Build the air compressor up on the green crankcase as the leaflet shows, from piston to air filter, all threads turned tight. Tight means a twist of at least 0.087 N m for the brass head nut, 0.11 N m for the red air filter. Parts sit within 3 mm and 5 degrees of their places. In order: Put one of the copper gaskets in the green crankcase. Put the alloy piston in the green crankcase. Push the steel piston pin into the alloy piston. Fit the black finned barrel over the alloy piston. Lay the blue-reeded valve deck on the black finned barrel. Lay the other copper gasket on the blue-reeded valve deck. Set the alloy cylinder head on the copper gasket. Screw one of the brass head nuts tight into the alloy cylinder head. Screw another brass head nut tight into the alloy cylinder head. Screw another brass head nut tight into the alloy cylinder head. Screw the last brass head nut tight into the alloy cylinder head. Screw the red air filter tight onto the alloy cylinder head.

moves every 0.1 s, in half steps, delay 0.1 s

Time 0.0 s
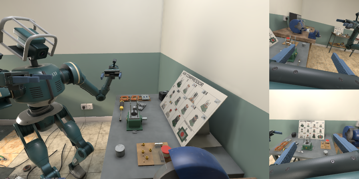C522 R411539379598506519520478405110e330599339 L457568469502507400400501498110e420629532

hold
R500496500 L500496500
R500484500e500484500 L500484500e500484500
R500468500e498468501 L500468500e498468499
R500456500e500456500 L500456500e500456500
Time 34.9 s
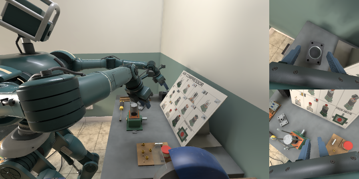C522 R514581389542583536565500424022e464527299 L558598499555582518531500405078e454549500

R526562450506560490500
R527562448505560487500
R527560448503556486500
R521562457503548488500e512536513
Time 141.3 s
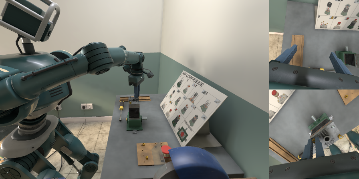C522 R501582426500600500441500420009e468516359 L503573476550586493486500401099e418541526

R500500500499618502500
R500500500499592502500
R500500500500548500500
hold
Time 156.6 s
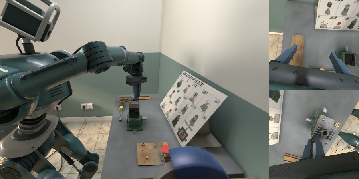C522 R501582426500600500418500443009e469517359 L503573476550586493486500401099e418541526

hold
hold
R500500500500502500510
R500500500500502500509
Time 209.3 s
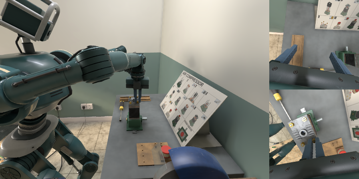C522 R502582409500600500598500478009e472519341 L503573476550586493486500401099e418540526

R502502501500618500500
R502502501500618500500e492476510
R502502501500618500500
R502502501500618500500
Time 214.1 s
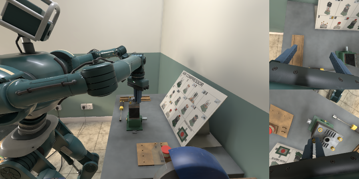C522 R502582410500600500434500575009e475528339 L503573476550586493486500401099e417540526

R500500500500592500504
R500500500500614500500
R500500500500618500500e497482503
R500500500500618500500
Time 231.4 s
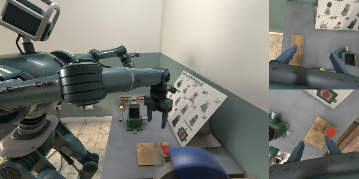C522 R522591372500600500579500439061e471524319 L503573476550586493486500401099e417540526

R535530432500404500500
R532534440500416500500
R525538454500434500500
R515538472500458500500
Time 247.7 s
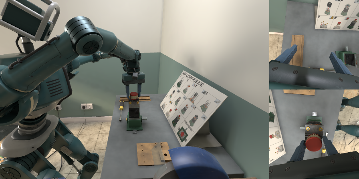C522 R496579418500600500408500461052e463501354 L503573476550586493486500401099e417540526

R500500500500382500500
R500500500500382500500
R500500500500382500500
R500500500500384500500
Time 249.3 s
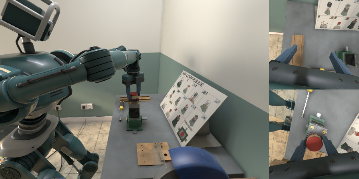C522 R496579418500600500566500575052e473521346 L503573476550586493486500401099e417540526

R500500500500382500500
R500500500500382500500
R500502500500382500500
R500500500500408500488
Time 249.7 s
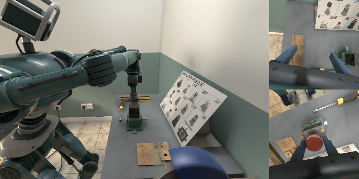C522 R496579418500600500496500600052e473523346 L503573476550586493486500401099e417540526

R500500500500454500500
hold
hold
R500502500500528500500
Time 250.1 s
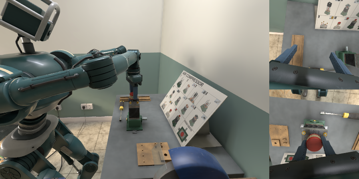C522 R496579418500600500465500594042e474525345 L503573476550586493486500401099e417540526

R500502500500574500500e497486501
R500502500500606500500
R500502500499618502500
R501502498499618502500
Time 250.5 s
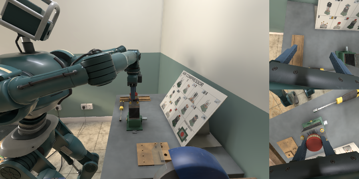C522 R496579418500600500531500595042e473522346 L503573476550586493486500401099e417540526

R501502498500618500500
R501502498498618499500e494482504
R501500498497618501500
R499500497499618502500
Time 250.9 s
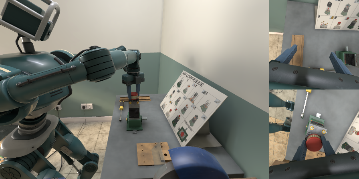C522 R496579418500600500588500547042e472520346 L503573476550586493486500401099e417540526

R499500497500620500500
R499500497497618501500e491476507
R499500497497618501500
R499500497500618500500
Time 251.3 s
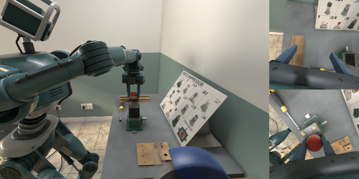C522 R497579418500600500593500463042e471516347 L503573476550586493486500401099e417540526

R499500497500620500500
R499500497499620502500
R498500499499618502500
R498500499499616502500e487474512
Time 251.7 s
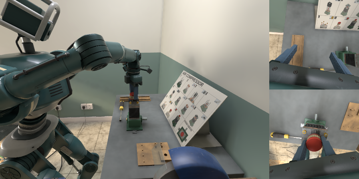C522 R497579418500600500520500402042e469511349 L503573476550586493486500401099e417540526

R498500499500618500500
R498500499500618500500
R498500499499618502500
R498500499499618502500
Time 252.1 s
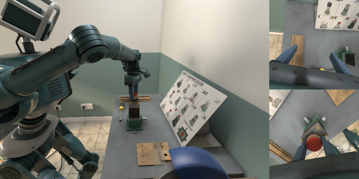C522 R497579418500600501438501422042e466505351 L503573476550586493486500401099e417540526

R498500499499618502500
R498500499497592501500
R498500499497546501500
hold
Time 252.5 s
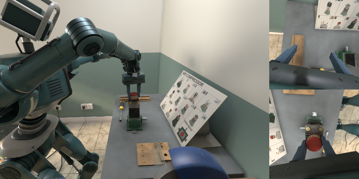C522 R497579417500600500404500474042e463502354 L503573476550586493486500401099e417540526

hold
R498500499500500500510
hold
hold
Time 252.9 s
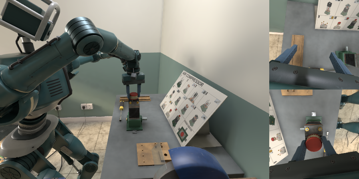C522 R496579417501600500403501474052e463502354 L503573476550586493486500401099e417540526

hold
R502500501500492500500
R502500501500454500500
R500500500500412500500
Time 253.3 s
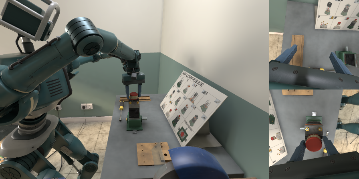C522 R496579418500600500408501461052e464503353 L503573476550586493486500401099e417540526

R500500500500392500500
R500500500500388500500e513520490
R500500500500388500500
R500500500500388500500
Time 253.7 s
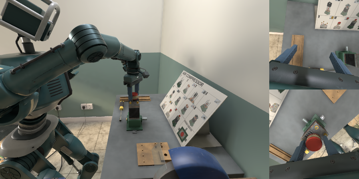C522 R496579417500600500465500406052e467507350 L503573476550586493486500401099e417540526

R500502500500388500500
R500502500500388500500
R500500500500388500500
R500500500502388501500
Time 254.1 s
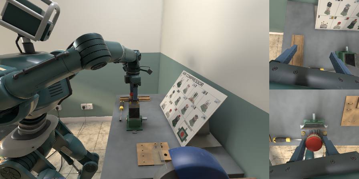C522 R496579418500600500536500407052e469511349 L503573476550586493486500401099e417540526

R500500500502388501500e507516492
R500500500501388498500
R500500500501390498500
R500502500500388500500
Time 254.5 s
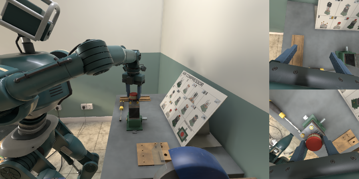C522 R496579418500600500596500473052e471516347 L503573476550586493486500401099e417540526

R500500500500388500500
R500500500500388500500
R500500500500388500500
R500500500500388500500e503510499
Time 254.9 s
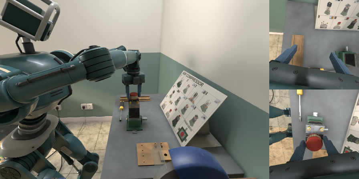C522 R496579417500600500585500553052e473520346 L503573476550586493486500401099e417540526

R500500500500386500500
R500500500500396500488
R500500500500434500500
R500500500
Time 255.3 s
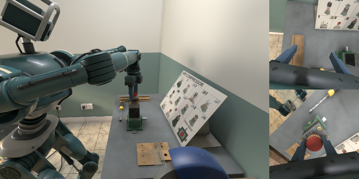C522 R497579418500600500531500595043e473523346 L503573476550586493486500401099e417540526

R498500499500496500500
R498500499500508500500
R498502499500548500500
R498502499500590500500
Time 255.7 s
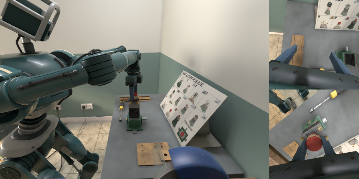C522 R497579418500600500542500591043e473522346 L503573476550586493486500401099e417540526

R498502499499610502500
R498502499499616502500e494480504
R498502499500616500500
R498500499500614500500
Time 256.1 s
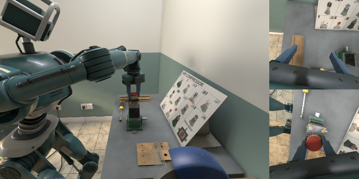C522 R497579418500600500591500540043e472520346 L503573476550586493486500401099e417540526

R498500499499616502500
R498500499499614502500
R498500499497614501500
R498500499499614502500
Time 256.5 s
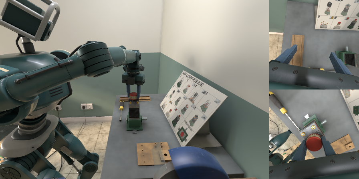C522 R496579418500600500586500449043e471515347 L503573476550586493486500401099e417540526

R498500499500614500500e491476507
R500500500500614500500
R500500500499614502500
R500500500499616502500
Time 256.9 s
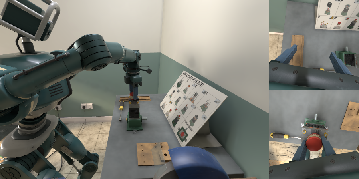C522 R496579418500600500519500402043e469511349 L503573476550586493486500401099e417540526

R500500500498614499500e484474513
R500500500498614499500
R498500499500614500500
R498500499499610502500
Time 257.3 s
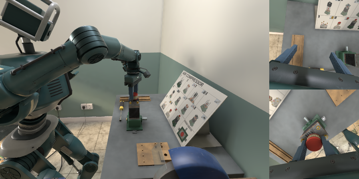C522 R496579418500600500447501415043e467507351 L503573476550586493486500401099e417540526

R498500499499586502500
R498500499500562500500
R500500500497550501500
R498500499497544501500
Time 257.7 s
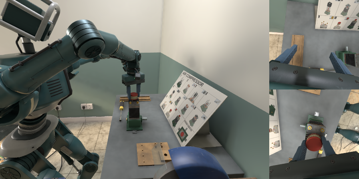C522 R496579418500600500407500462043e464503353 L503573476550586493486500401099e417540526

R498500499500528500500
hold
hold
R500500500500500500500
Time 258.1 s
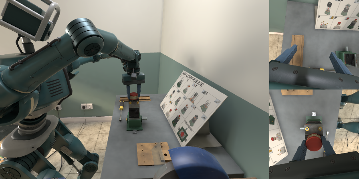C522 R496579418500600500404500474043e463502354 L503573476550586493486500401099e417540526

hold
hold
hold
R498500499500500500517
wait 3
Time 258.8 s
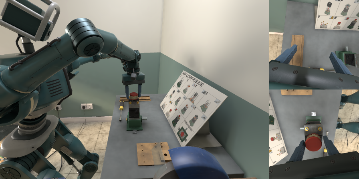C522 R496579418500600500404500474060e463502354 L503573476550586493486500401099e417540526

R502498501
R503484499
R501464498
R497448490500492500500
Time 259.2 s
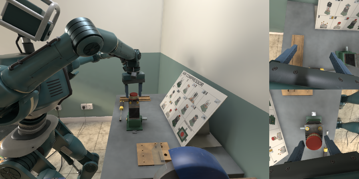C522 R496576418500600500404500474060e463501353 L503573476550586493486500401099e417540526

R493442480500482500500
R485450457500462500500
R477464437500444500500
R474472425500432500500
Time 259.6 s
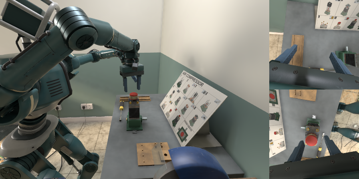C522 R493565409501600500414501450060e461496343 L503573476550586493486500401099e417540526

R473474422500428500500
R473476421499428502500
R473476421499426502500
R474476425500430500500
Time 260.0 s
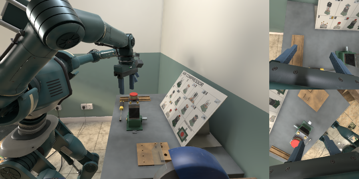C522 R488561394500600500446500416060e459495328 L503573476550586493486500401099e417540526

R476478430498436499500
R481482445498450499500
R487488463499464502500
R493494480499480502500
